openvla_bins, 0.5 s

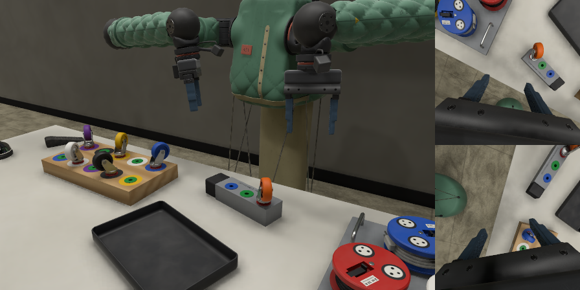R -60 -113 931, 14 96 24, -5 25 -97, 90. L 199 -37 720, 2 97 23, -95 -5 30, 75. Camera 428, -1 -93 -37

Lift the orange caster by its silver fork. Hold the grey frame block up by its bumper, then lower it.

148 171 83 129 201 134 209 90 154 127 115 92 121 174
